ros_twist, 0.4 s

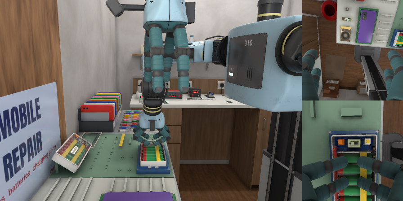R 375 -103 47, -2 -28 -96, -100 9 0, 12, tips 19 -14 109, 19 14 109, -19 14 109, -19 -14 109. L 402 252 314, 0 0 -100, 0 -100 0, 112, tips 19 66 131, 19 -66 131, -19 -66 131, -19 66 131. Base. Camera 467 617 351, -12 -97 -20, -99 12 1

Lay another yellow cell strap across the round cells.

right_twist: {linear: {x: 0.125, y: -0.202, z: 0.000}, angular: {x: 0.01, y: 0.01, z: 0.02}}
right_gripper: {position: 0.012}
right_thumb: {thumb_x: 0.000, thumb_y: 0.000, thumb_z: 0.000}
right_index: {index_x: 0.000, index_y: 0.000, index_z: 0.000}
right_middle: {middle_x: 0.000, middle_y: 0.000, middle_z: 0.000}
right_ring: {ring_x: 0.000, ring_y: 0.000, ring_z: 0.000}
left_twist: {linear: {x: 0.000, y: -0.002, z: 0.000}, angular: {x: 0.00, y: 0.00, z: 0.00}}
left_gripper: {position: 0.112}
left_thumb: {thumb_x: 0.000, thumb_y: 0.000, thumb_z: 0.000}
left_index: {index_x: 0.000, index_y: 0.000, index_z: 0.000}
left_middle: {middle_x: 0.000, middle_y: 0.000, middle_z: 0.000}
left_ring: {ring_x: 0.000, ring_y: 0.000, ring_z: 0.000}
cmd_vel: {linear: {x: 0.000, y: 0.000}, angular: {z: 0.000}}
